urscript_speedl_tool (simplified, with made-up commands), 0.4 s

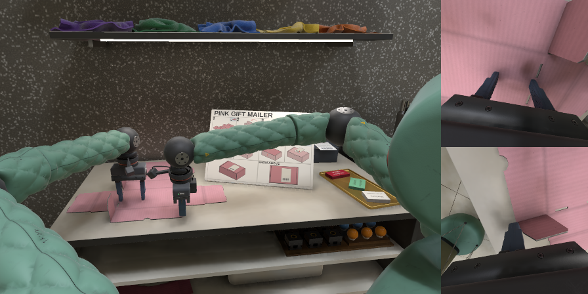R -119 478 793, -2 99 14, -13 -14 98, 0. L -312 490 912, 0 100 1, -99 0 -12, 65. Base. Camera 505, 0 32 95, 100 0 0

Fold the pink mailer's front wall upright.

right: speedl(in_tool([-0.002, 0.050, -0.064, 0.10, -0.01, 0.01]), a=5)
right: rq_move(255)
left: speedl(in_tool([0.000, 0.000, 0.000, 0.00, 0.00, 0.00]), a=5)
left: rq_move(104)
set_base([0.000, 0.000, 0.000])
